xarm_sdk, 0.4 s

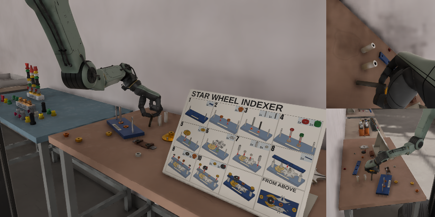R 550 246 60, -8 -38 -92, 98 -22 0, 0, tips 22 42 129, 25 66 131, 8 54 76, -13 52 67. Base. Camera 7 -821 442, 47 84 -27, 87 -49 -1
arm.set_servo_cartesian([550.4, 246.4, 60.5, 179.8, 22.7, 77.2])
arm.set_gripper_position(0)
arm.move_thumb(22.5, 41.9, 128.8)
arm.move_index(24.8, 66.1, 131.4)
arm.move_middle(8.4, 54.0, 75.6)
arm.move_ring(-13.5, 51.8, 67.3)
base.move(0.0, 0.0, 0.0)

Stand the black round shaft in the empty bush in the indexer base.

arm.set_servo_cartesian([546.1, 247.2, 65.5, 180.0, 36.9, 77.8])
arm.move_thumb(24.0, 51.5, 124.7)
arm.move_index(26.6, 56.5, 126.0)
arm.move_middle(8.4, 53.6, 76.0)
arm.move_ring(-13.4, 51.3, 67.6)
